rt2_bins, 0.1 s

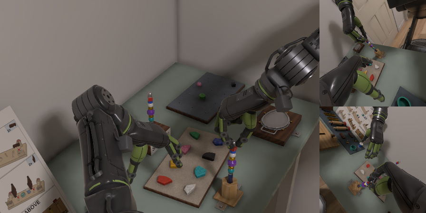R 408 -71 171, -2 1 -100, 90 43 -1, 3, tips 15 39 123, 24 55 125, 6 58 125, -10 42 59, -22 41 53. L 517 81 137, -2 0 -100, 42 91 -1, 96, tips 15 12 123, 21 -106 124, 4 -106 125, -13 -107 122, -28 -104 102. Base. Camera 52 590 789, 54 -62 -57, -77 -64 -3

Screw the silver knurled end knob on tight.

0 128 128 128 127 128 89 255 128 128 127 128 128 128 128 128 128 128 128 128 128 128 128 128 128 128 128 128 128 0 128 128 128 128 128 128 128 128 128 128 128 128 128 128 128 128 128 128
